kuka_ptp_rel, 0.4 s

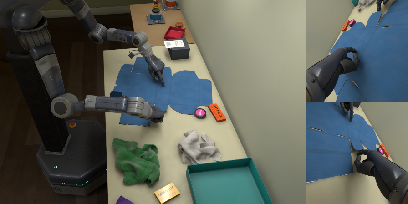R joints 45 42 -49 62 62 -73 -62, 556 -262 10, 0 0 -100, 58 81 0, 0, tips 32 78 94, 29 110 121, 5 40 64, -10 38 59, -22 38 54. L joints 28 28 -53 81 28 -59 -9, 542 71 6, 4 -2 -100, -83 55 -4, 0, tips 33 -78 95, 29 -113 120, 6 -40 64, -10 -38 59, -22 -37 54. Torso joints 616. Base. Camera 651 -1178 1034, -7 72 -69, 99 10 0

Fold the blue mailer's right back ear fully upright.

R: PTP_REL {A1 -1.31, A2 -0.74, A3 -0.31, A4 0.91, A5 -0.98, A6 0.92, A7 1.84}
R: GRIP(0.2)
L: PTP_REL {A1 -0.04, A2 0.07, A3 0.03, A4 -0.28, A5 0.16, A6 0.17, A7 -0.11}
L: SET_index({index_x 0.1, index_y -0.2, index_z 0.0})
SET_base({forward -0.1, left 0.0, turn_left -0.05})
